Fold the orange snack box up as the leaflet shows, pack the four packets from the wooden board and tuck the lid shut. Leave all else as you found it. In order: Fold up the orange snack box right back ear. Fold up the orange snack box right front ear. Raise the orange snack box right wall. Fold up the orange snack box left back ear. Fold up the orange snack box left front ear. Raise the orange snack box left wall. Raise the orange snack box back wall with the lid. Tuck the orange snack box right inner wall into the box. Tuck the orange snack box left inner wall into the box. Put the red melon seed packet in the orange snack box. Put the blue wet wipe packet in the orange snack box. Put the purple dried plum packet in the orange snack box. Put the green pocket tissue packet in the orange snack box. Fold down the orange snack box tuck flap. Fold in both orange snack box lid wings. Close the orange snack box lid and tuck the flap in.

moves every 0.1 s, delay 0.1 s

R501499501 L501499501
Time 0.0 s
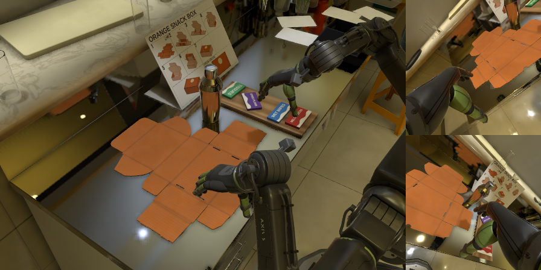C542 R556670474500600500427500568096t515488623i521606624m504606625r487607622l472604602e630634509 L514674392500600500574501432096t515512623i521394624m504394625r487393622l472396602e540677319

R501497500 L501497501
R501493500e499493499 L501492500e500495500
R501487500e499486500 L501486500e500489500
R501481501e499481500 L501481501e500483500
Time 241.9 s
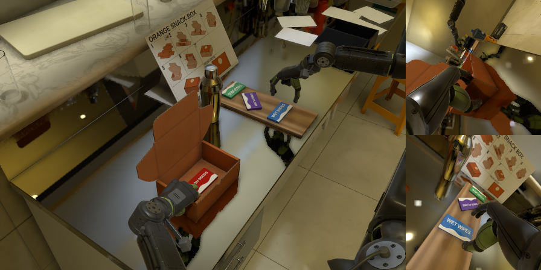C542 R577705531500600500420500560071t515504624i524589625m506590625r490540566l479539560e666652486 L487710417497589546431532435033t515477625i524429626m506429625r490460567l479461560e501669313

hold
hold
R500515499500498500500
R499530500500497500500
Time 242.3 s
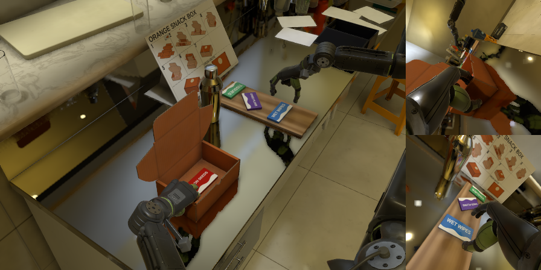C542 R577705531500600500420500560071t515504624i524589625m506590625r490540566l479539560e666652486 L487710417497589546431532435033t515477625i524429626m506429625r490460567l479461560e501669313

R499529500
R500520499
R501514498
R501510499
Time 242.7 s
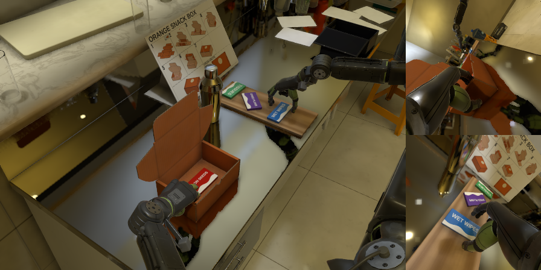C542 R576718531500600500419501558071t515504624i524589625m506590625r490540566l479539560e664655485 L487710417497589546431532435033t515477625i524429626m506429625r490460567l479461560e501669313

R500506499
R500501499500499500500
hold
Rt500506500i500494500m500494500
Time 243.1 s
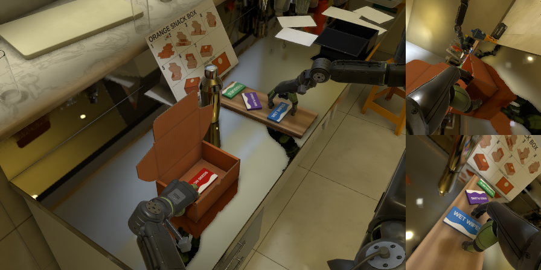C542 R577720532500600500418501558071t515504624i524589625m506590625r490540566l479539560e664656485 L487710417497589546431532435033t515477625i524429626m506429625r490460567l479461560e501669313

Rt500512500i500488500m500488500
Rt500512500m500488500
Rt500511500i500488500m500488500
Rt500509500i500495500m500495500
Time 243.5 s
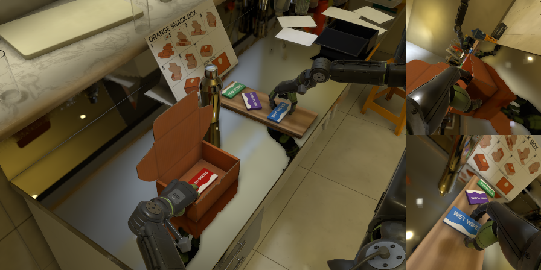C542 R577720532500600500418501557049t515515624i524578626m506579625r490540566l479539560e664656485 L487710417497589546431532435033t515477625i524429626m506429625r490460567l479461560e501669313

Rt500499500i500499500m500499500
Rt501507499i499497499m500498499r500500499l500500499
Rt501515498i499493499m500493498r500500497l500500497
Rt502521496i499490498m500491497l501500497
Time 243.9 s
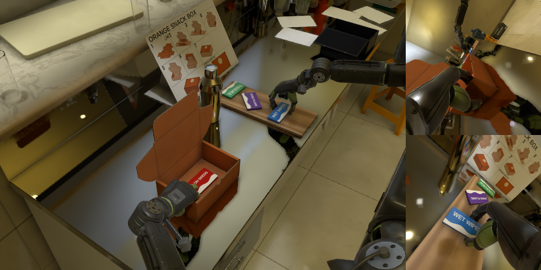C542 R577720532500600500418501558047t515515625i524577625m506577625r490540565l479539559e664656485 L487710417497589546431532435033t515477625i524429626m506429625r490460567l479461560e501669313

Rt501519496r500500497
Rt501521496i499488498m499489497r500500497l501501497
hold
Rr500500497
R500495498r500500497l500500498
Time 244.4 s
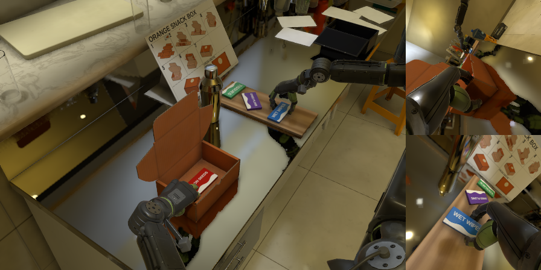C542 R577720532500600500418501558045t515516624i524576625m506576625r491540561l479540555e664656485 L487710417497589546431532435033t515477625i524429626m506429625r490460567l479461560e501669313

R498477496
R496458492m500490498r499501498l500500498
R489458481e498489503
R480469470500501500500e492493504
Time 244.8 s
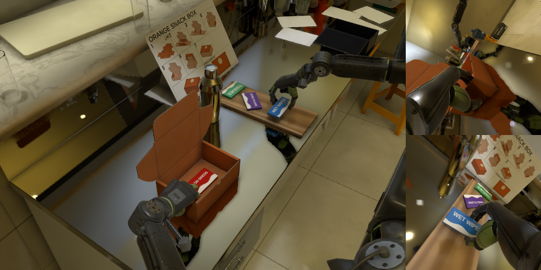C542 R575711530500600500418500558045t515516624i524576625m506576625r491540558l479540553e665654486 L487710417497589546431532435033t515477625i524429626m506429625r490460567l479461560e501669313

R473480463t502521496r500501499l500501499e486502504
R470486460e482508504
R470488459500501500500e476507505
R471488459r500501499l500501499
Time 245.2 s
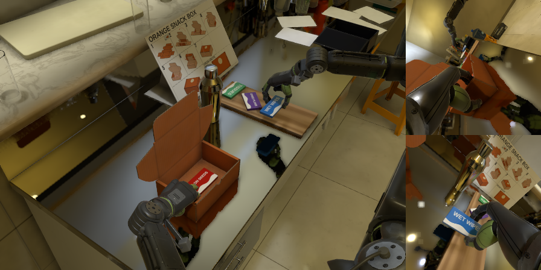C542 R564701515500600500419500558045t515516624i524576625m506576625r490541557l479541552e660654487 L487710417497589546431532435033t515477625i524429626m506429625r490460567l479461560e501669313

R471489458500501500500
R471489458
R470490459r499501499
R470491459500501499500
